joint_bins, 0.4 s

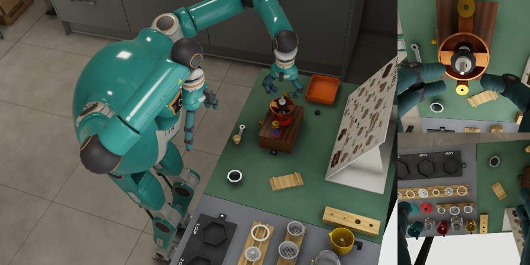R joints 133 73 -71 96 127 -115 -27, 375 -206 471, 1 0 -100, 0 100 0, 126, tips 0 -75 146, 12 74 147, -12 74 147. L joints 99 68 -73 102 -78 91 57, 473 211 204, -3 0 -100, 100 1 -3, 37, tips 0 27 129, 12 -27 131, -12 -27 130. Torso joints 463. Base. Camera 789 -893 1352, -35 56 -75, 91 40 -12

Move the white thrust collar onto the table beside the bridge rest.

128 128 128 128 128 128 128 255 128 128 128 128 128 128 128 128 128 117 126 124 132 119 117 130 53 128 127 128 128 132 128 128 132 128 128 128 128 128
